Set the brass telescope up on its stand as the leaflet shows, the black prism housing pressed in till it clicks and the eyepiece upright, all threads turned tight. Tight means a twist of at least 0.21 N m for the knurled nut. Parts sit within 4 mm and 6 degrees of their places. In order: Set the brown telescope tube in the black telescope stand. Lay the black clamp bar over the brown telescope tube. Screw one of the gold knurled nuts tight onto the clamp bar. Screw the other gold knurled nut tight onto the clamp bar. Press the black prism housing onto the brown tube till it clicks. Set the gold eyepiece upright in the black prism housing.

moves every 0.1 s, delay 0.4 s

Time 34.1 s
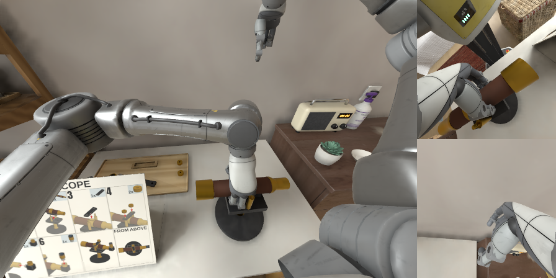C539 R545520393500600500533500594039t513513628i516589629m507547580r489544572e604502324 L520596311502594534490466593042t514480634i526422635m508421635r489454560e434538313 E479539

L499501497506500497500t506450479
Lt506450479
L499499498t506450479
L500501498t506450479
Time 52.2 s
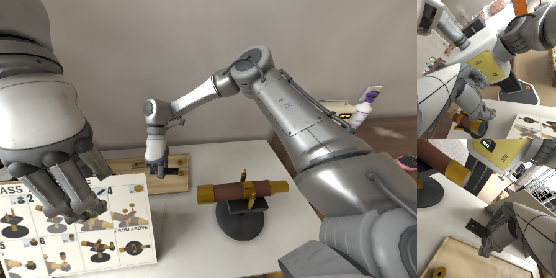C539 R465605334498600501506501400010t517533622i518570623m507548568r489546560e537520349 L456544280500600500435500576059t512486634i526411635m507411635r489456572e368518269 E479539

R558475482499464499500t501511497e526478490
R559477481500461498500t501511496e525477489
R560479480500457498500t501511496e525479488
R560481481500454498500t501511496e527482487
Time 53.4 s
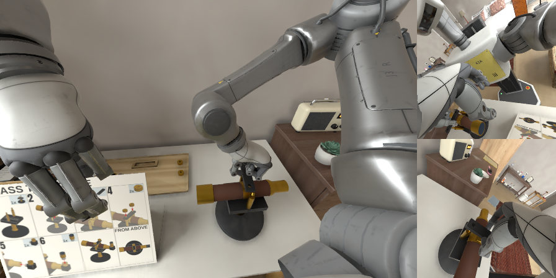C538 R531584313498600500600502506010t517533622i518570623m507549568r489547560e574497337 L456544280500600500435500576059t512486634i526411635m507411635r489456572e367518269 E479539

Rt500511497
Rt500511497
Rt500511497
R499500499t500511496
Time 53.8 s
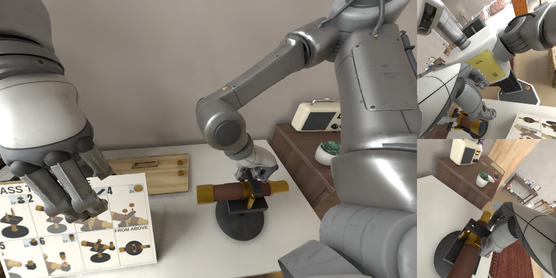C539 R533586313499600500599501511010t517533622i518570623m507549568r489547560e575498338 L456544280500600500435500576059t512486634i526411635m507411635r489456572e368518269 E479539

Rt500511496
Rt500511496
R500499498t500511497
Rt500511497
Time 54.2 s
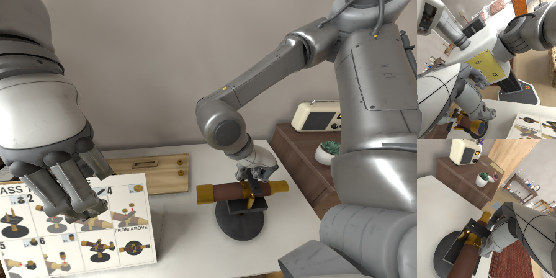C539 R533586313499600500599501511010t517533622i518570623m507549568r489547560e574498338 L456544280500600500435500576059t512486634i526411635m507411635r489456572e368518269 E479539

Rt500511497
R500500499500500499500t500511496
R499501499499500498500t500511496
R498501499499500497500t500511496
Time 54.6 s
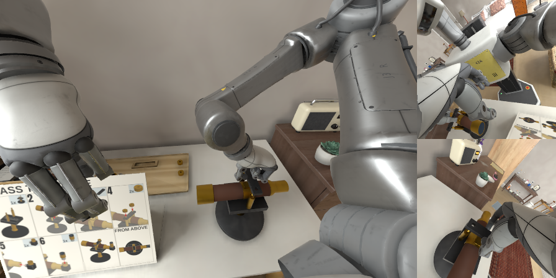C539 R532586313499600500599501511010t517533622i518570623m507549568r489547560e574498338 L456544280500600500435500576059t512486634i526411635m507411635r489456572e368518269 E479539

R498501498t500511497
R498500498500501499500t500511497
Rt500511497
R501501499t500511496
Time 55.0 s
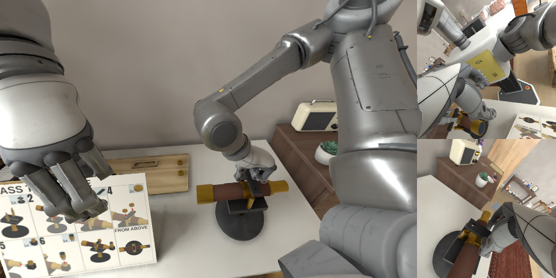C539 R532586313502600499599498511010t517533622i518570623m507549568r489547560e571498339 L456544280500600500435500576059t512486634i526411635m507411635r489456572e368518269 E479539

R501505499t500511496
R500507499t500511496
R500508499t500511497
R500510499t500511497
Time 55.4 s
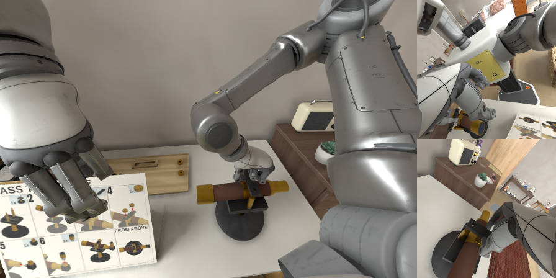C539 R532587312503600499599497510010t517533622i518570623m507549568r489547560e570499339 L456544280500600500435500576059t512486634i526411635m507411635r489456572e368518269 E479539

R501510499t500511497
R500508499t500511496
R500506499t500511496e495502502
Rt500511496
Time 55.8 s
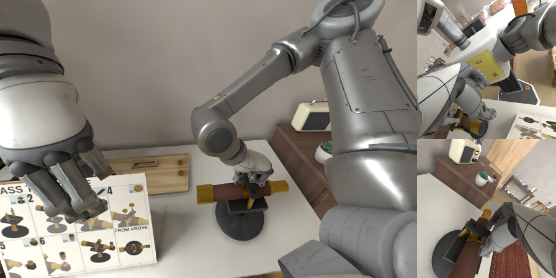C539 R532591312503600499599497510010t517533622i518570623m507549568r489547560e568501341 L456544280500600500435500576059t512486634i526411635m507411635r489456572e368518269 E479539

Rt500511497
Rt500511497
Rt500511497
R501500499t500510497i501491497
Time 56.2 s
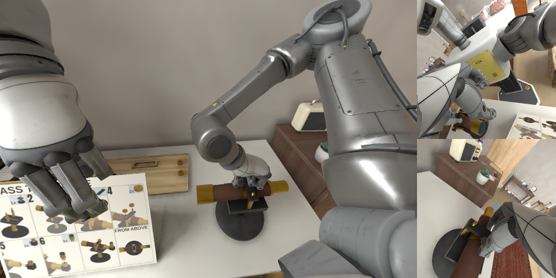C539 R532594313503600499599497510010t517533622i518570623m507549568r489547560e566503342 L456545280500600500435500576059t512486634i526411635m507411635r489456572e368518269 E479539

Rt500504499i501496499
R501500499500499500500t500499500i501500500
Ri500501500
R500500499t500499500
Rt500499500i499501500
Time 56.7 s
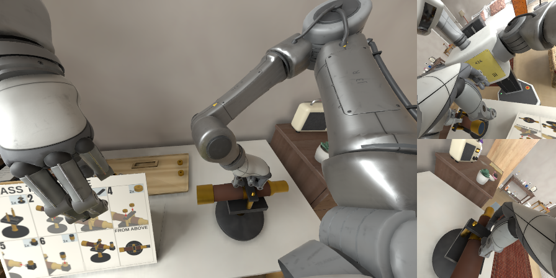C539 R532594313503600499599497510011t517533622i518570624m507549568r489547560e567503342 L456545280500600500435500576059t512486634i526411635m507411635r489456572e368518269 E479539

R500499499t500498500i500502500
R500495499t499493500i499506500m500499502r500499502
R500491499t499492500i499508499m500498507r500499506
R500483499i499505500m500498508r500499507
R500475499m500499508r500499506
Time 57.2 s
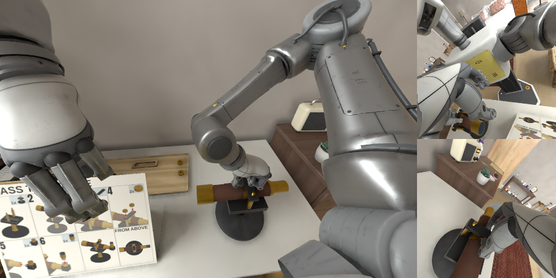C539 R532594313503600499599497511014t516531622i518572624m507549568r489547560e566503342 L456545280500600500435500576059t512486634i526411635m507411635r489456572e368518269 E479539

R499470499m500500506r500499505
R499470499r500498504
R500477499r500499503
R500484499e505492492
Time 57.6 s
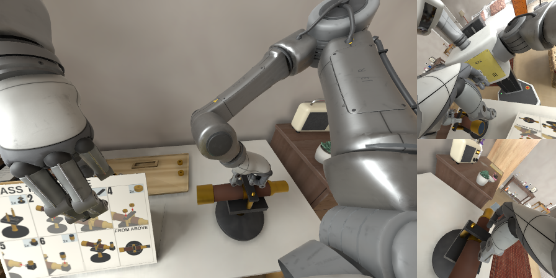C539 R532589313503600499599497511024t515523622i517579623m507547575r489545566e570499339 L456545280500600500435500576059t512486634i526411635m507411635r489456572e368518269 E479539

R500492500m500500501e502494495
R500497499
hold
hold
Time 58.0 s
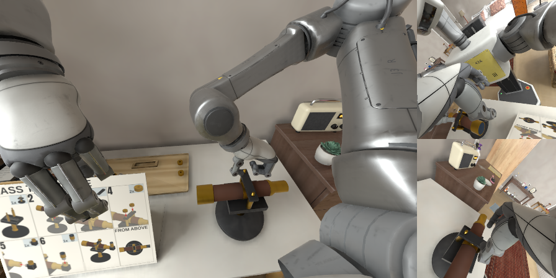C539 R531578313503600499599497511024t515522622i517579624m507547579r489543571e574495336 L456545280500600500435500576059t512486634i526411635m507411635r489456572e368518269 E479539

hold
Rt500498502i500503503m500500502
Rt498491508i501513509m499503518
Rt496479512i503524511m498524543
Rt495473509i507526508m499547549
Rt496477503i507519502m501560534
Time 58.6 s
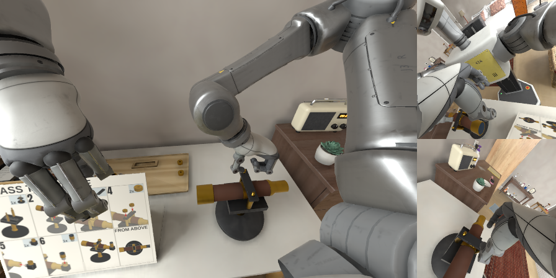C539 R531576313503600499599497511025t515522622i517580625m507547581r489544571e574493335 L456544280500600500435500576059t512486634i526411635m507411635r489456572e368518269 E479539

Ri506509499m502541512
Rm502523502
hold
R500499500t500501500i501500500m500498500
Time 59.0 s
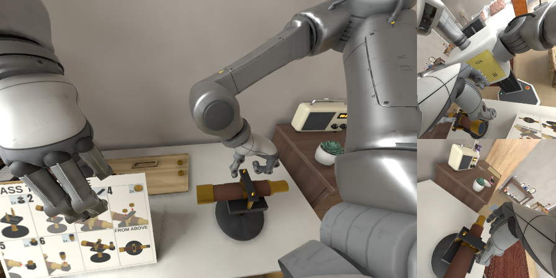C539 R531576313503600499599497511089t509495634i523610636m505589634r489544571e574493335 L456544280500600500435500576059t512486634i526411635m507411635r489456572e368518269 E479539

R495498504t501505501i500497500m500491500
R488497510t501508501i500494500m500488500
R477501521t502510500i500492499m500489500
R467508530t502510500i500494499m500489500
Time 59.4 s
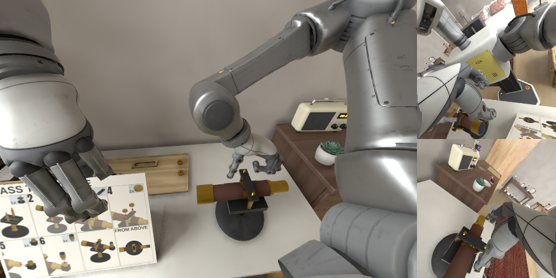C539 R531576313503600499599497511104t509491633i526611635m507611635r489544571e574493335 L456544280500600500435500576059t512486634i526411635m507411635r489456572e368518269 E479539

R461515536t502509500i500494499m500489500e466513514
R458521538501500501500t501509500i500492500m500489500e463515514
R459525537t502510500i500490500m500489500e463519514
R460527536t502510500i500489500m500495500e463522513
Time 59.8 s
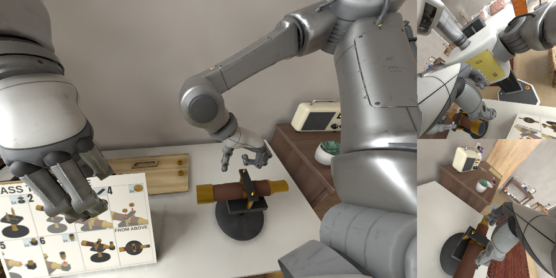C538 R522577322503600498599497510081t511502634i526601635m507596635r489544571e567495338 L456544280500600500435500576059t512486634i526411635m507411635r489456572e368518269 E479539

R461528537502500502500t502510500i500489500m500495500e463524512
R461528537t500499500i500498500m500499500e463525510
R461530536t500504500i500499500m500495499r500500499e462527508
R461532536t500501500i500498500m500499500r500500501e462530506
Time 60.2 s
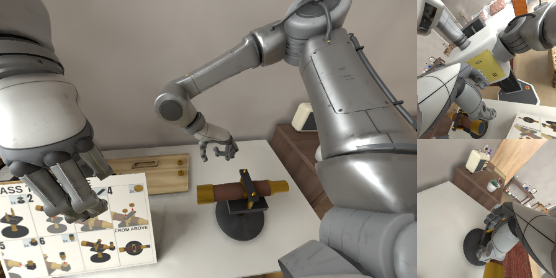C539 R504587338503600498599497510057t512513634i525590635m507583635r489544571e551503343 L456544280500600500435500576059t512486634i526411635m507411635r489456572e368517269 E479539

R462532535t501504500i500495500r500500501e462532504
R463533535t500503500i500495500r500500501e462533501
R464535534502500502500t500506499i500498499m500498499r500500499
R464538533t500500499i500499500m500501500
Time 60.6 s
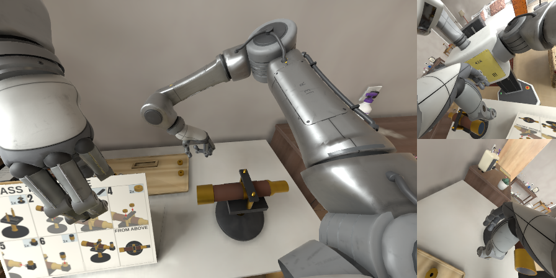C539 R488601354503600498600497510049t513518634i525586636m507580635r489544571e535514347 L456545280500600500435500576059t512486634i526411635m507411635r489456572e368517269 E479539

R469539528t500499500m500501500
R476539523502499502500t500498501
R485532515i500499500r500500501
R493522507
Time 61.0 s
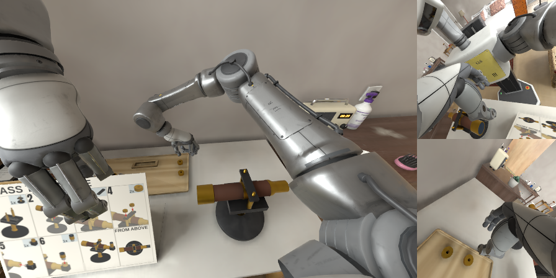C539 R472615369502600499600498509042t514522634i525581635m507580635r489544571e519529347 L456544280500600500435500576059t512486634i526411635m507411635r489456572e368517269 E479539

R499510502
R501503500
hold
hold
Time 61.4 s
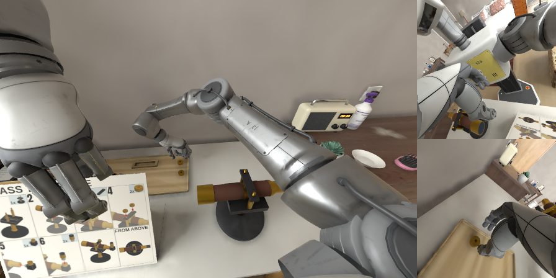C539 R465629376501600500600499510044t514520634i525581635m507581635r489544571e509543344 L456544279500600500435500576059t512486634i526411635m507411635r489456572e368517269 E479539

R501504498t500502500i500499500m500499500
R500509498500500501500m499500500
R500515498t501507499i500497500m500497500r500500499
R501518498t500502500i500499500m500499500
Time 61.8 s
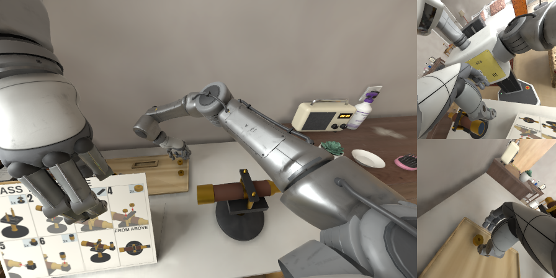C539 R464630376501600500600499510044t514520634i525581635m507581635r489544572e509543344 L456544279500600500435500576059t512486634i526411635m507411635r489456572e368517269 E479539

R501514498t501504500i500496500m500496500
R501508499t501503500i500495500m500495500
R501503499500499500500t501504500r500500501
Rt501504500i500495500m500495500
